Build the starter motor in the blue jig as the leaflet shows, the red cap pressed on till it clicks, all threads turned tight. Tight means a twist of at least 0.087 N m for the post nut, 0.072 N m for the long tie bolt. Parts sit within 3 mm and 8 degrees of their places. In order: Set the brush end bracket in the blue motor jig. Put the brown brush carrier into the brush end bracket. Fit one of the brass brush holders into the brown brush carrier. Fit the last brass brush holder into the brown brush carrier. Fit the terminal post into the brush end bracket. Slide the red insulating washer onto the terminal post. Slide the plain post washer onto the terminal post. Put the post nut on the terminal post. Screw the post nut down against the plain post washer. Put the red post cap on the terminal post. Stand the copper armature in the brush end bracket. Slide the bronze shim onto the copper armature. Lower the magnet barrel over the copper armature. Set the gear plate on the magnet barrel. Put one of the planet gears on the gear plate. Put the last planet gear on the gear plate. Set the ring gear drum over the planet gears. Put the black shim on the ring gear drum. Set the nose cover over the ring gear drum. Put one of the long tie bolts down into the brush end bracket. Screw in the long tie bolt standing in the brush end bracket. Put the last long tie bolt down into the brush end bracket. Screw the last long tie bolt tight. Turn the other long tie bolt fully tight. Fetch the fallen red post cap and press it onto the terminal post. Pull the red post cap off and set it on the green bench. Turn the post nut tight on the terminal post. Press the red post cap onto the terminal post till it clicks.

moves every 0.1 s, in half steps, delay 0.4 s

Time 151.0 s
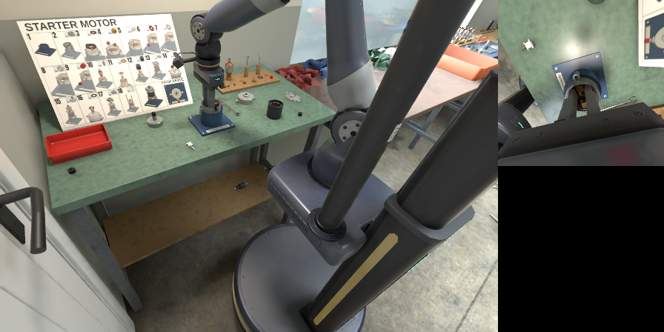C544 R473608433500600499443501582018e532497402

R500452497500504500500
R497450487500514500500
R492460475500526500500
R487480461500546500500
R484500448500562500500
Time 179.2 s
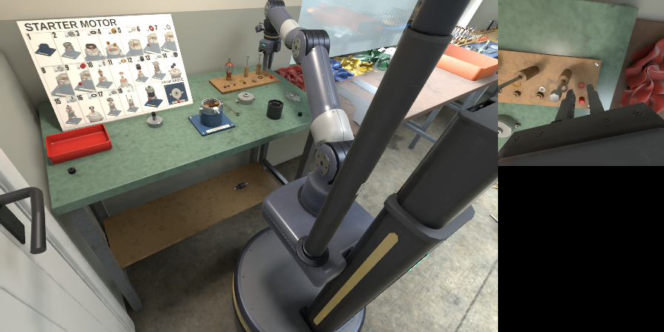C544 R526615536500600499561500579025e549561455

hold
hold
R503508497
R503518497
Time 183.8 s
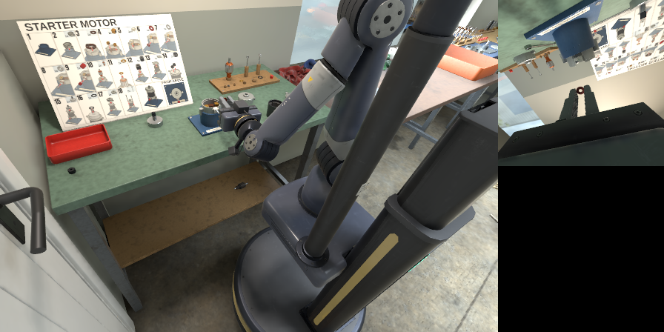C544 R486596422451499587413495451015e552520378

hold
hold
hold
hold
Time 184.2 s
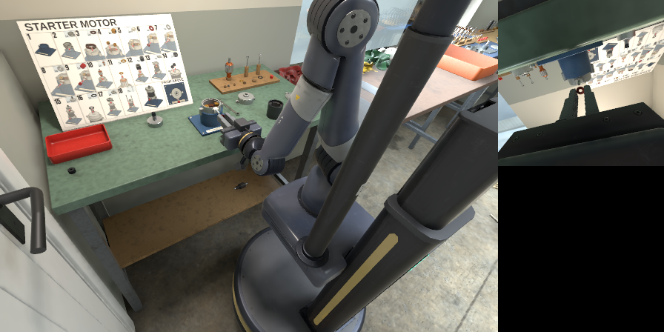C544 R485607419443500582418501443015e539524375

hold
hold
R501500504
hold
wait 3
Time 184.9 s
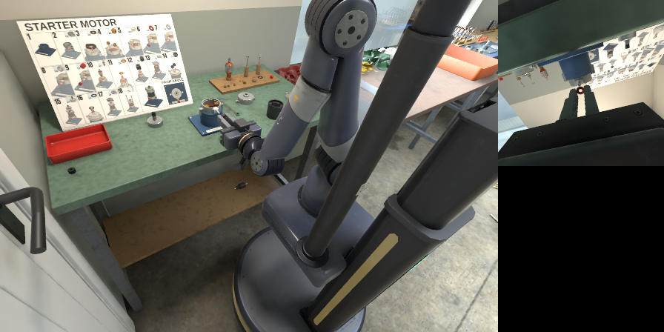C544 R485607419443500583417500443015e538524374

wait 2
R500500506
R497500508
R495500512
R495500515
R495500515501502502500
R495500510
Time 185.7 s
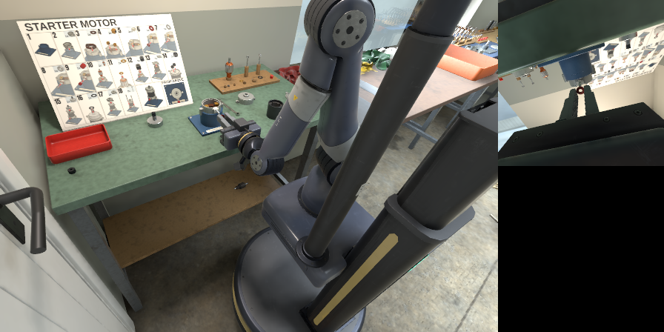C544 R485607420444500583417500444015e538525375

R498500504500500500500
hold
hold
hold
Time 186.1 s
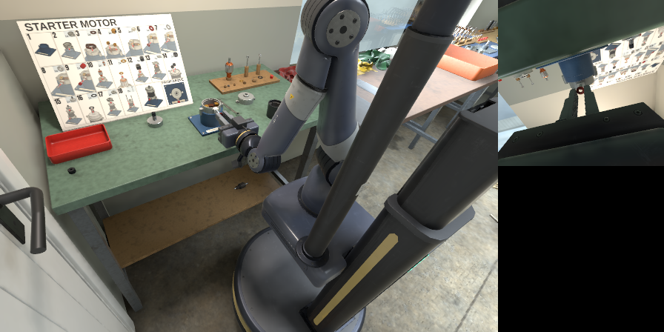C544 R483607423444500583417500444015e536525376

hold
R500498503
R497498505498500501500
R498500507
R498500507
R498500507
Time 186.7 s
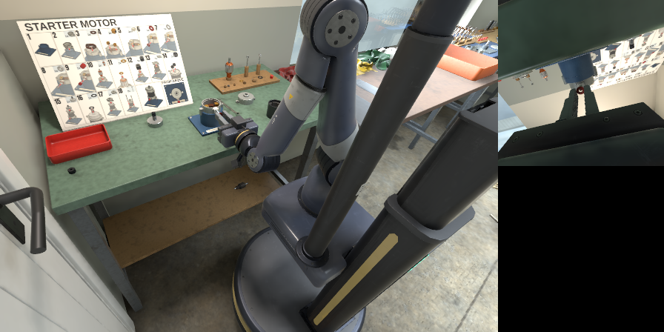C544 R483607423444500583417500444015e536525377

R498500507
hold
hold
hold
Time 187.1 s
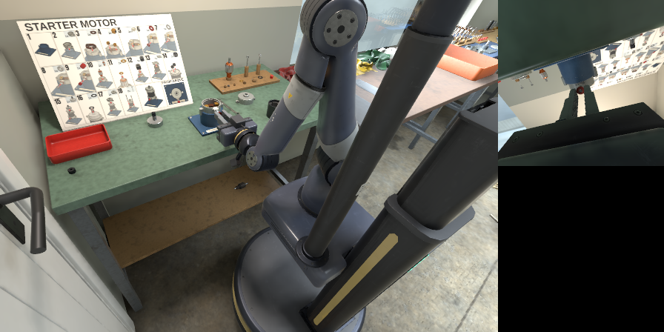C544 R482607424444500583417500444015e536525377

R498498504
R495498510
R492500515
R492500515
R495500512
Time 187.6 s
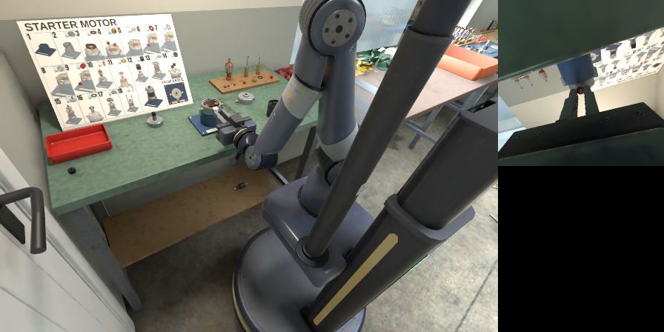C544 R482607425444500583417500444015e535525378

R497500508
hold
R498500504500500500504
hold
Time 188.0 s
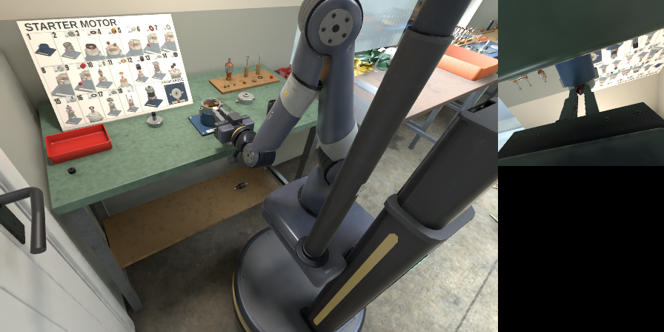C544 R480607427444500583417500444015e535525379

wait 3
R500500503
R501500502500500500510
R501500502500500500505
hold
hold
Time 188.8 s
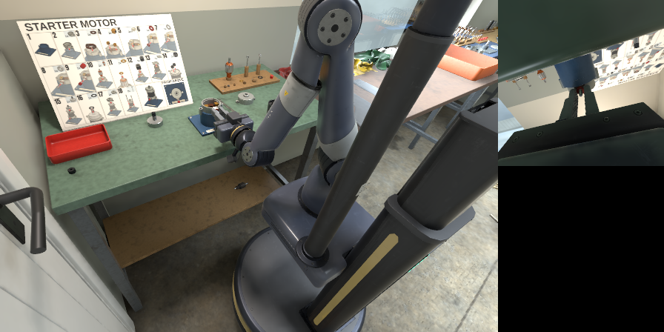C544 R480607428444500583417500444015e535526380

hold
hold
hold
R506500492
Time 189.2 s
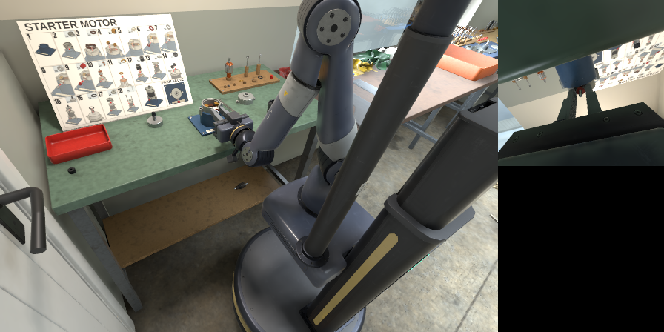C544 R480607428444500583417500444020e535526380

R513498484
R524498469
R531496463497504503500
R535486483493516514500
R536474517488532526500
